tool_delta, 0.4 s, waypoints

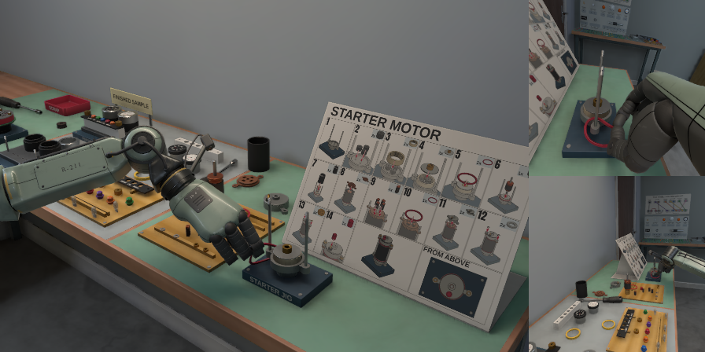R -24 529 807, 49 87 8, 48 -19 -85, 0, tips 22 48 130, 25 63 131, 8 53 78, -13 51 69. Base. Camera 580, 0 42 91, 100 1 0

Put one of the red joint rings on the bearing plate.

R501497497500493496500t501505497i501496497m500500500r500499501 B500500500
